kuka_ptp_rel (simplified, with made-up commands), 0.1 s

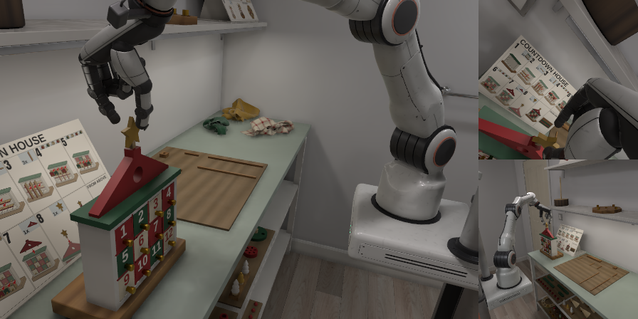R joints -47 32 55 -66 96 21, 617 403 1233, -4 -24 -97, 99 -11 -2, 23, tips 21 36 177, 22 98 178, 9 62 105, -14 57 94, -31 55 85. Torso joints 568. Base. Camera 232 948 1427, 27 -88 -38, -94 -32 7

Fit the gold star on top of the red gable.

PTP_REL {A1 0.05, A2 0.20, A3 -2.06, A4 -0.74, A5 1.98, A6 -2.03}
GRIP(22.5)
